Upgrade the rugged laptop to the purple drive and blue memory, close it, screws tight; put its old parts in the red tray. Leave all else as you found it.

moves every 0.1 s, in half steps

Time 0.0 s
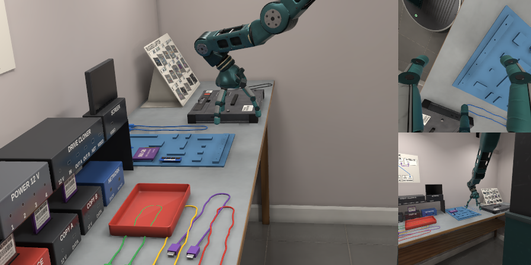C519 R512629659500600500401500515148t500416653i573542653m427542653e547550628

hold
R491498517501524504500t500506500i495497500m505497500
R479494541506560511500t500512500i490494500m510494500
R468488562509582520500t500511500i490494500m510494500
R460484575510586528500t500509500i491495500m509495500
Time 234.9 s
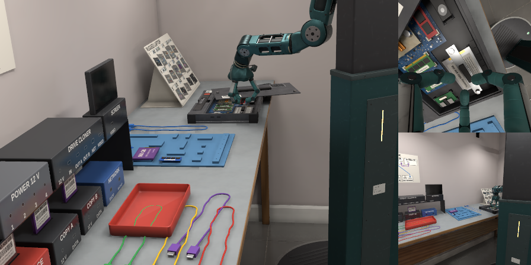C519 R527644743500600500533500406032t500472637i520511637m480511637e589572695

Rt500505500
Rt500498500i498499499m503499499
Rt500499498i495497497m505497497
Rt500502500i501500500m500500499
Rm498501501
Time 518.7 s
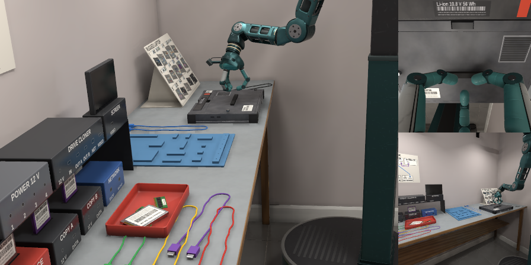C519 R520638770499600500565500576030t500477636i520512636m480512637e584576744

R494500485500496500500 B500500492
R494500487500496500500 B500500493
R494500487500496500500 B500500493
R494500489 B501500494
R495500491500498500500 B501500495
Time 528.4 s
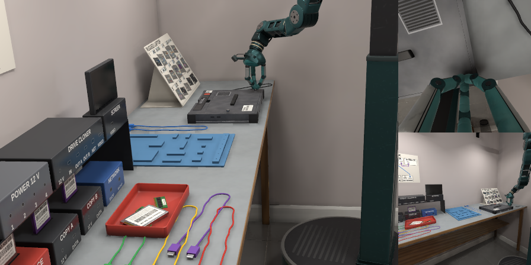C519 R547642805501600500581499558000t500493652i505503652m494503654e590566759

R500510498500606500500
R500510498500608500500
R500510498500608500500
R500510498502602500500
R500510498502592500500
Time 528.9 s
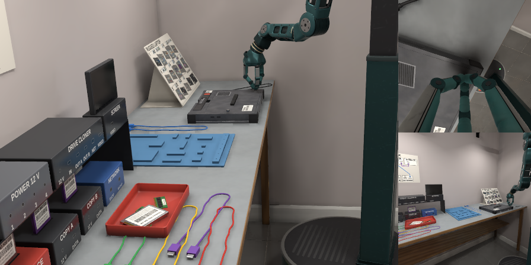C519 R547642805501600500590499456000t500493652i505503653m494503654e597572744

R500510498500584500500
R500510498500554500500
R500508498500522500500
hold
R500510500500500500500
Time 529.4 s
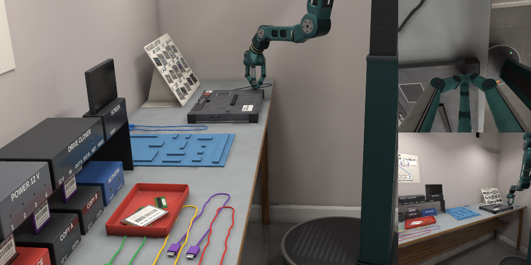C519 R547642805500600500571500429000t500493652i505503653m494503654e598572740

hold
hold
R500502500
R500496498498494500500
R500496498498464500500
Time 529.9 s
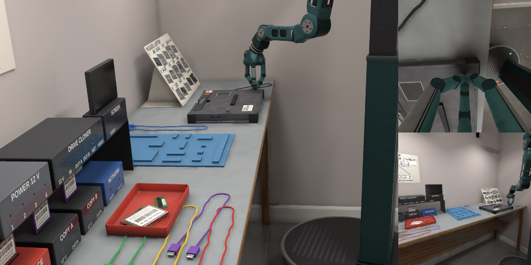C519 R547642804501600499575499433000t500493652i505503653m494503654e598572740

R502496500500434500500i478487484m523487483
R502498500500414500500
R500498502500402500500
R498500502500396500500
R497500504500394502500
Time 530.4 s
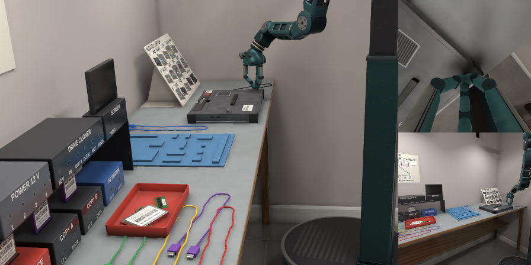C519 R547642804501600500599499514000t500493652i505503653m494503654e595570749

R499500504498392502500
R500500502498394500500
R500500500498394500500
R500498500498394498500
R500498500500394498500
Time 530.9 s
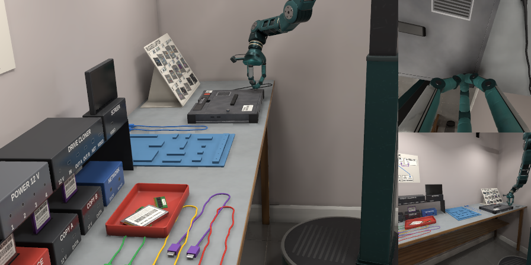C519 R546642804500600500540500592000t500493652i505503653m494503654e586561766

R500500500500394500500
R500500500498394500500
R500498500498394498500
R500498500500394498500
R498500500500394500500
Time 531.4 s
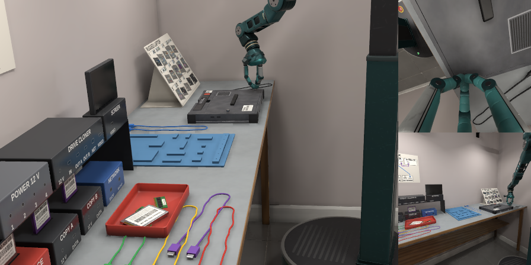C519 R547642804500600500444500583000t500493652i505503653m494503654e572550775

R498500500500394500500
R498498500500394498500
R500500498500396498500
R500500498502396500500
R500500498502394500500
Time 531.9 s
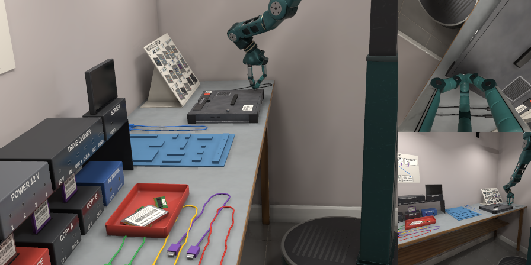C519 R546642805500600500400500497000t500493652i505503653m494503654e571557764

R500500498500394500500
R500502498500394500500
R500502498500394500500
R500500500500394500500
R500500500500396502500
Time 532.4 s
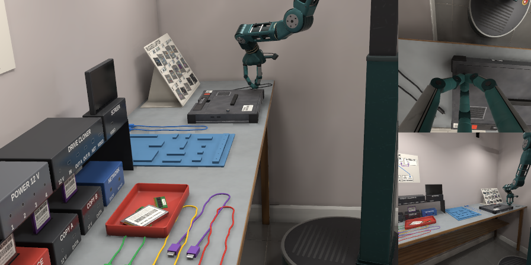C519 R546641804501600499449500414000t500493652i505503653m494503654e583568748

R502502498500396502500
R502502498500394502500
R500500500502398502500
R500500500500408502500
R500502500500420502500
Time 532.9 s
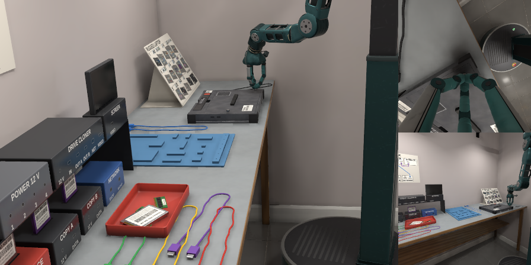C519 R547641804502600500532499405000t500493652i505503653m494503654e595572740

R500500502500452502500
R500500502500484502500
hold
hold
R500508498
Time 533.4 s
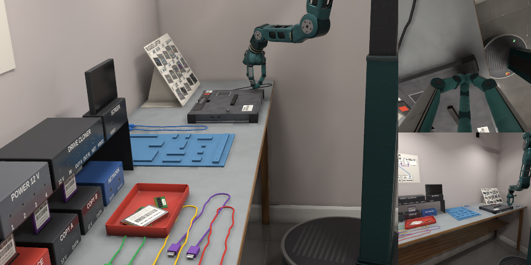C519 R546642805501600500551500414000t500493652i505503653m494503654e597572740

R500514498500506500500
R500510498500534500500i477487483m524486482
R500510498500564500500
R500510498498584500500
R500510498498598500500
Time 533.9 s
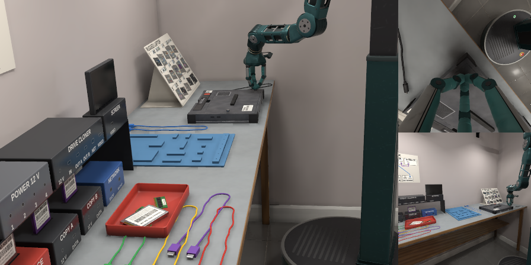C519 R547642804500600500503500400000t500493652i505503653m494503654e594572741

R498510498500606498500
R498510498500606498500i477487484
R498510498500606498500
R498510500498608498500
R498510500498608498500
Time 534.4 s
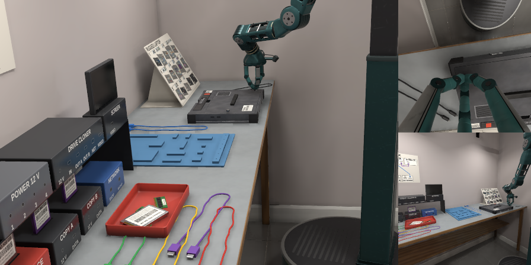C519 R547642804500600500418500443000t500493652i505503653m494503654e580566751

R498510500500608500500
R498510500500608500500
R498510500498608500500
R498510500498608500500
R500510500500606500500
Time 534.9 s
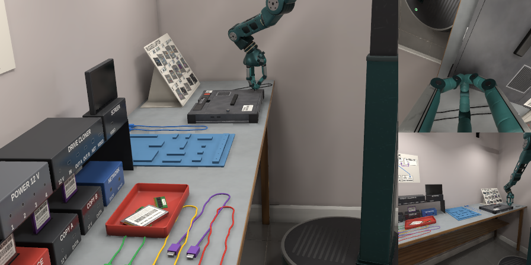C519 R547642804500600501408500539000t500493652i505503652m494503654e569553768

R500508500500608502500
R500508500500608502500
R500510500500608500500
R500510500498608500500
R500510500498608500500
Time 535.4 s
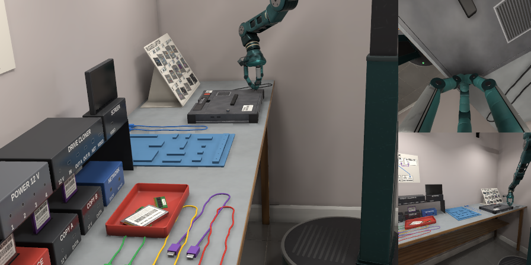C519 R547642805500600501484499599000t500493652i505503652m494503654e574550775

R500510500498606500500
R500510500500606502500
R500510500500608502500
R500510500500608500500
R500510500500608500500
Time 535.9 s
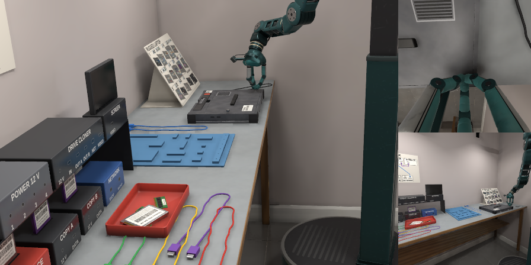C519 R547642805501600500568499573000t500493652i505503653m494503654e588563763

R500510500500608500500
R500510500500606500500
R500510498500608500500
R500510498502608500500
R500510498502602500500
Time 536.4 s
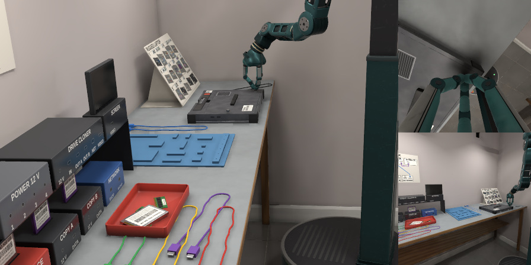C519 R547642804501600500596499472000t500493652i505503653m494503654e596571746

R500510498500592500500
R500510498500582500500
R500510498500556500500
hold
hold
